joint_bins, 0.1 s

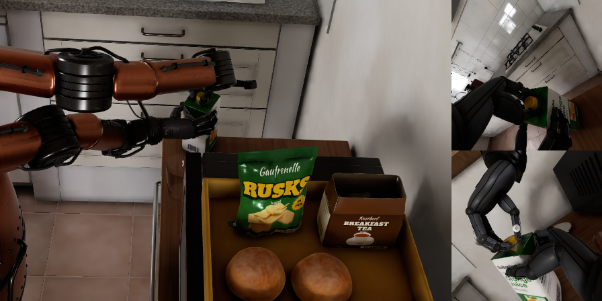R joints -35 110 17 45 14 -62 46, 552 352 1024, 54 84 -6, 84 -54 4, 58, tips 16 3 105, 17 75 105, 3 74 105, -9 74 102. L joints -27 90 -85 71 26 56 86, 557 356 1060, 0 14 -99, 23 -96 -14, 17, tips 6 -26 103, 19 -55 106, 2 -55 105, -11 -48 102. Torso joints 293. Camera 463 -847 2019, 10 73 -68, 99 -5 9

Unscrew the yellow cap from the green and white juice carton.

128 128 128 128 128 128 128 138 129 128 127 128 128 128 128 128 128 128 128 128 129 128 128 127 128 129 129 5 128 128 128 128 128 128 128 128 128 128 128 128 128
